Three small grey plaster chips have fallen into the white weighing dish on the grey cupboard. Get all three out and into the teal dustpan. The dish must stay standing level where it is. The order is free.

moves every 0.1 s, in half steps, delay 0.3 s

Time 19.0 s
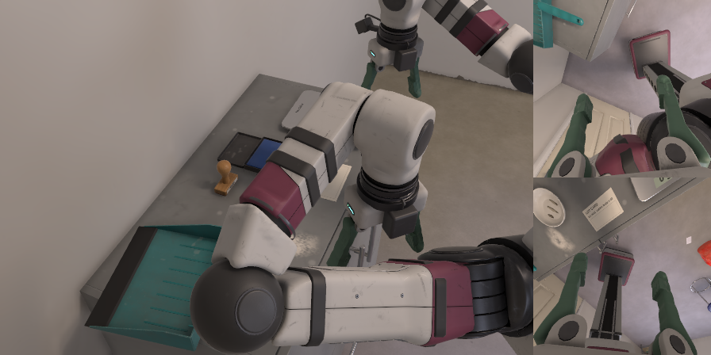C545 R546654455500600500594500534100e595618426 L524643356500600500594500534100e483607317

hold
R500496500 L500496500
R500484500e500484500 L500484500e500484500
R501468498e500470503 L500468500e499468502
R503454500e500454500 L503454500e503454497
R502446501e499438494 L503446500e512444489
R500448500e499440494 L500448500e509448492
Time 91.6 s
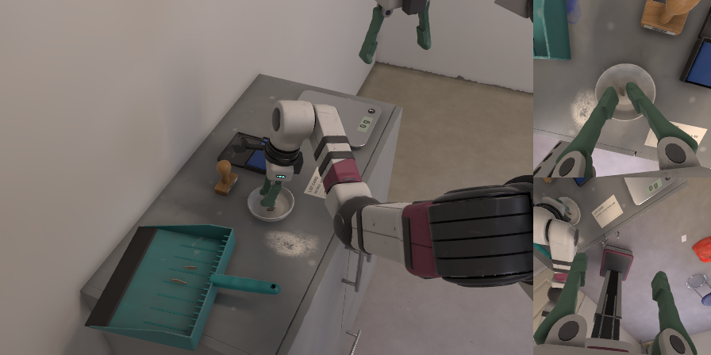C545 R546627455500600500594500534100e595591426 L486704439477597501495498600010e525660385

L500512500
L502508501
hold
hold
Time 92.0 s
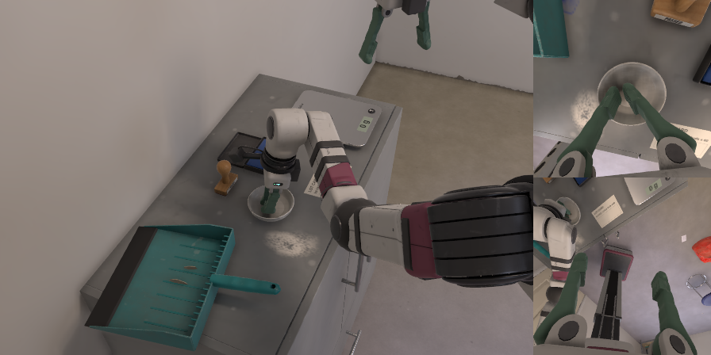C545 R546627455500600500594500534100e595591426 L486708437481598499495500600005e524660384

hold
L501502498504498501500
L503504497508498499500
L503504497508498499500
L500502500509500502500
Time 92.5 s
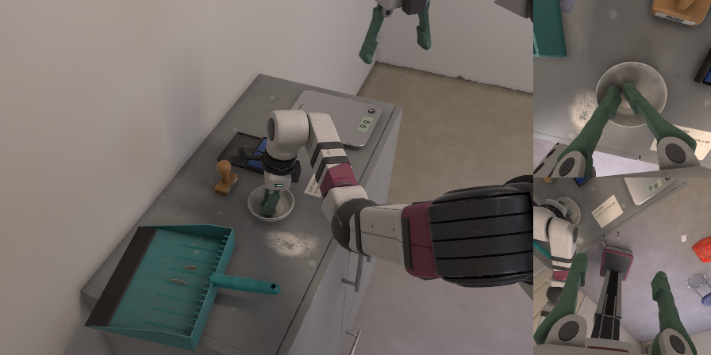C545 R546627455500600500594500534100e595591426 L486709438481598499495500600005e524660384

L500504500
L500504500
hold
hold
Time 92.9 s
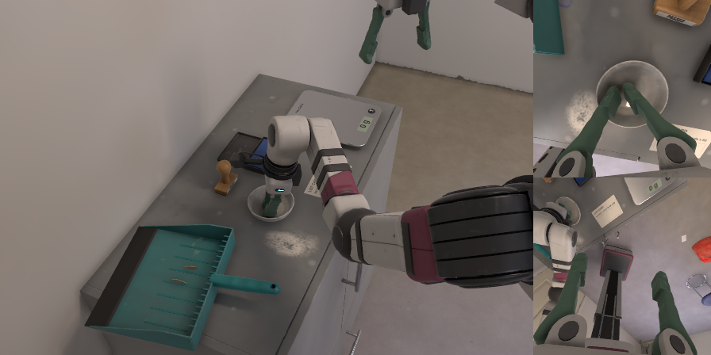C545 R546627455500600500594500534100e595591426 L487710437480598505493494600005e525663381

hold
L501500498
L501498498
L503498500
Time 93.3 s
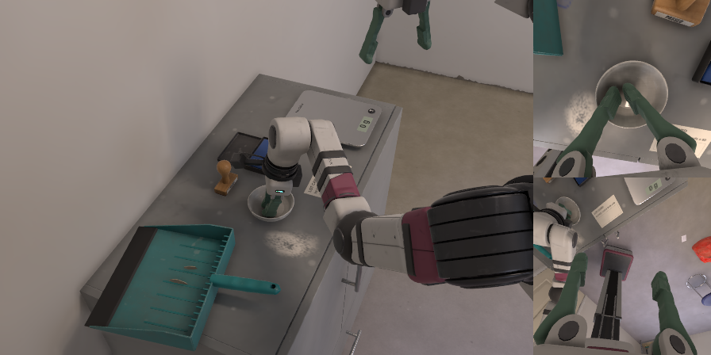C545 R546627455500600500594500534100e595591426 L487710437480598506494493600005e525664380

L504500501
hold
L501502498
hold
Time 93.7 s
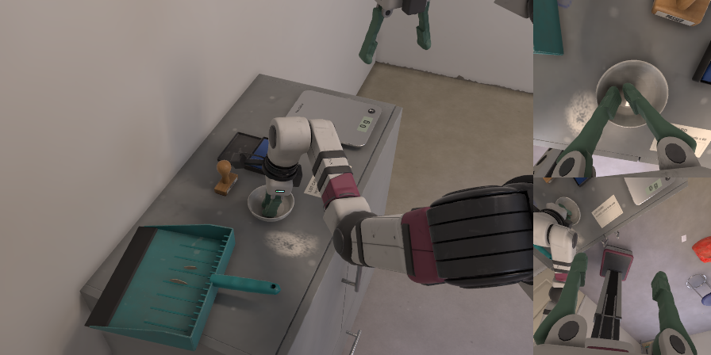C545 R546627455500600500594500534100e595591426 L487710437480598505494493600005e525664380

L500502500
hold
hold
L500496500
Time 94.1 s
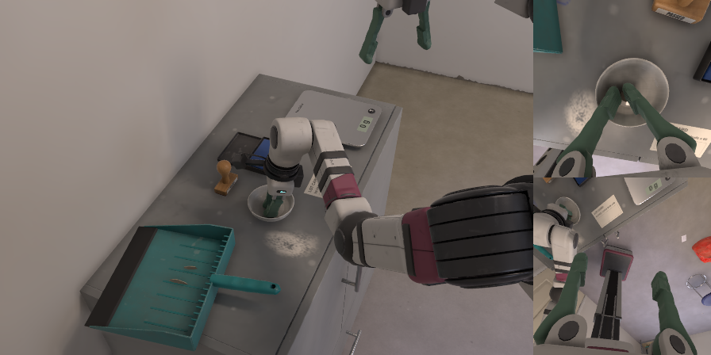C545 R546627455500600500594500534100e595591426 L487710437480598505494493600005e525664380

L501492498
L504492495500492503500
L505496491499486507500
L506502492
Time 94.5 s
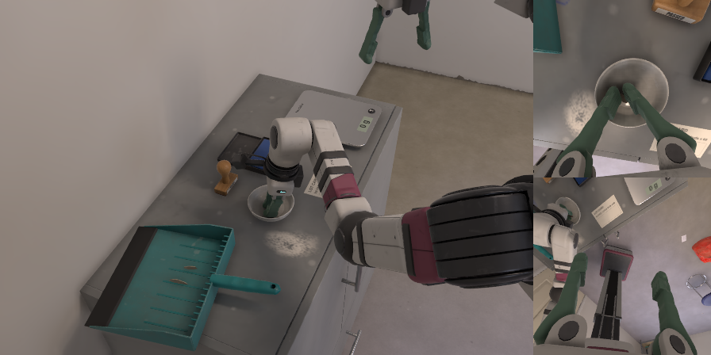C545 R546627455500600500594500534100e595591426 L487710437480598505494493600005e525664380

hold
hold
L500500500
hold
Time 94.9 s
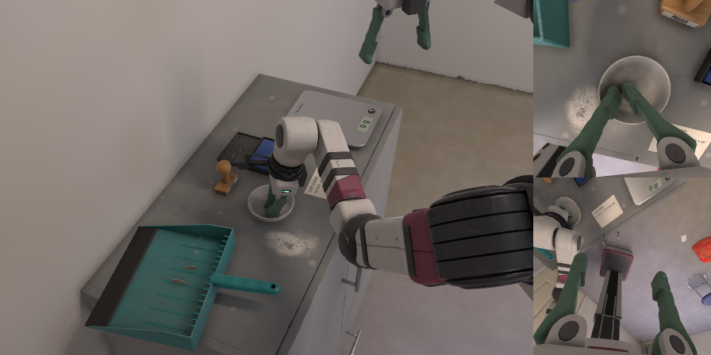C545 R546627455500600500594500534100e595591426 L488709436477597504488493599005e527665380

hold
L503500497500484500500
L505500497500472500500
L504500498500480500500
L503502500
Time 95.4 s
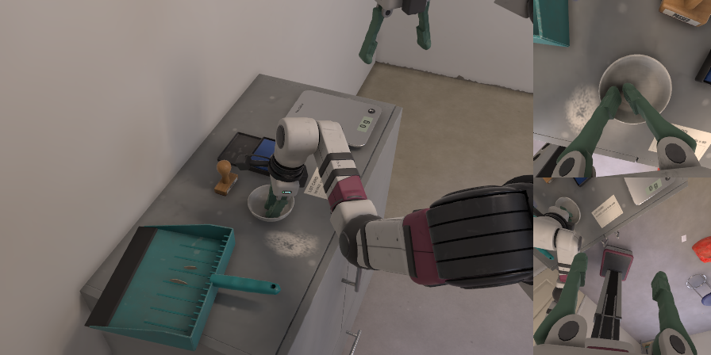C545 R546627455500600500594500534100e595591426 L488709436477597504486493599005e527665380

hold
L500502500
hold
hold
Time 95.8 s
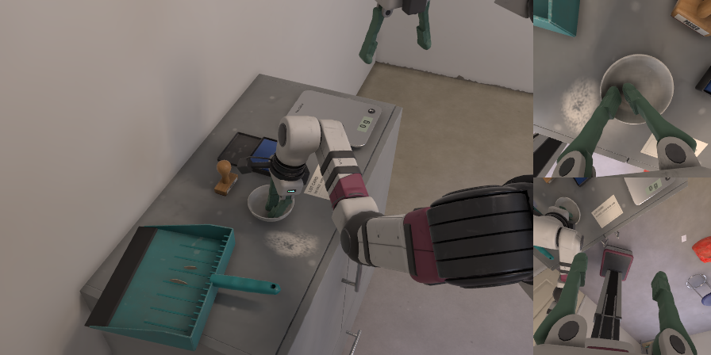C545 R546627455500600500594500534100e595591426 L489710435476597501474493596005e528664381

L500504500
hold
hold
hold
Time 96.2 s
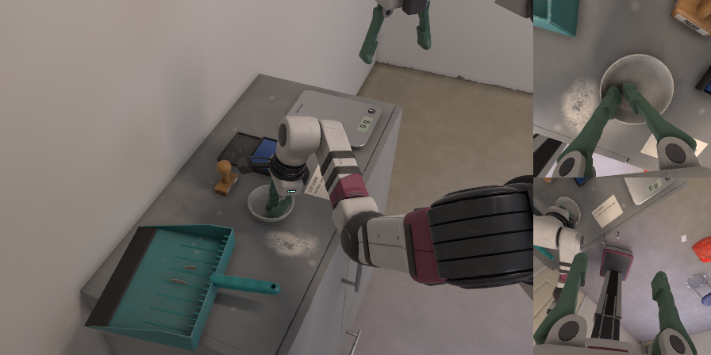C545 R546627455500600500594500534100e595591426 L489710435476597501475493596005e528664381

hold
hold
hold
hold
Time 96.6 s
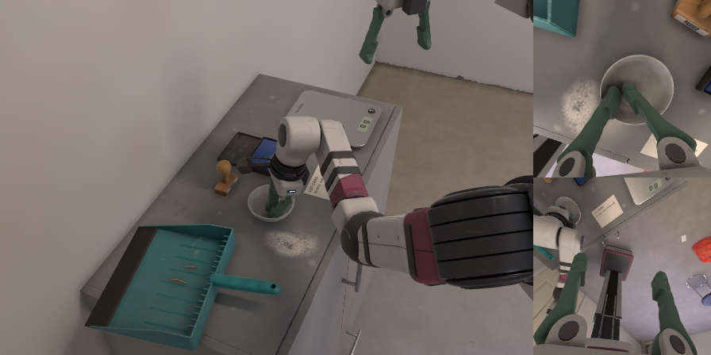C545 R546627455500600500594500534100e595591426 L489710435476597501475493596005e528664381

L500504500
L500506503502500501500
L500506503503502500500
L499508504503502500500
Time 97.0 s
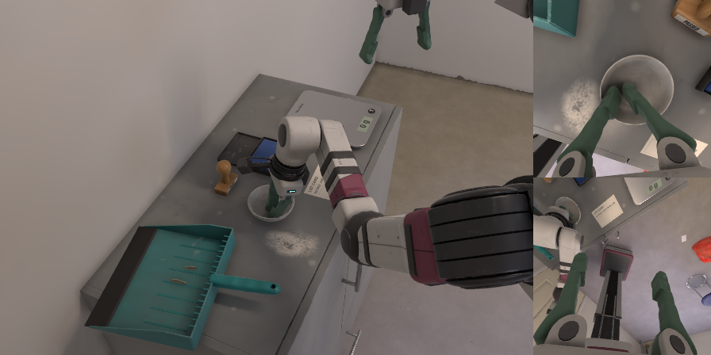C545 R546627455500600500594500534100e595591426 L489710435476597501475493596005e528664381

L499508504504502501500
hold
hold
hold
